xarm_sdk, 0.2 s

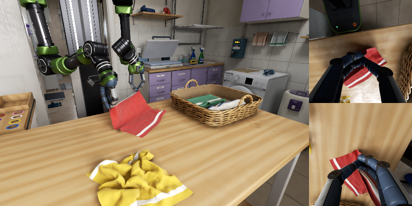R 462 -3 1001, 0 0 -100, -95 -31 0, 0, tips 0 -5 144, 12 2 147, -12 2 146. L 312 192 1011, 0 1 -100, 22 98 1, 0, tips 0 5 145, 12 -4 147, -12 -4 146. Base. Camera 1123 -159 1263, -81 46 -36, 50 87 0
right.set_servo_cartesian([462.1, -3.2, 1000.8, -180.0, 0.1, -71.8])
right.set_gripper_position(0)
right.move_thumb(0.0, -4.6, 144.1)
right.move_index(11.5, 2.4, 146.6)
right.move_middle(-11.5, 2.2, 146.2)
left.set_servo_cartesian([312.1, 192.3, 1010.9, 179.5, -0.2, 167.2])
left.set_gripper_position(0)
left.move_thumb(0.0, 4.8, 144.6)
left.move_index(11.5, -4.3, 146.5)
left.move_middle(-11.5, -4.0, 146.1)
base.move(0.0, 0.0, 0.0)

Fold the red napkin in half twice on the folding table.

right.set_servo_cartesian([455.5, -8.3, 998.5, -180.1, 0.1, -71.8])
right.move_thumb(0.0, 22.2, 127.1)
right.move_index(11.5, -20.6, 132.6)
right.move_middle(-11.5, -19.7, 133.3)
left.set_servo_cartesian([304.2, 185.9, 1008.2, 179.7, -0.3, 167.2])
left.set_gripper_position(3)
left.move_thumb(0.0, -23.8, 126.0)
left.move_index(11.5, 19.3, 133.1)
left.move_middle(-11.5, 18.2, 133.0)
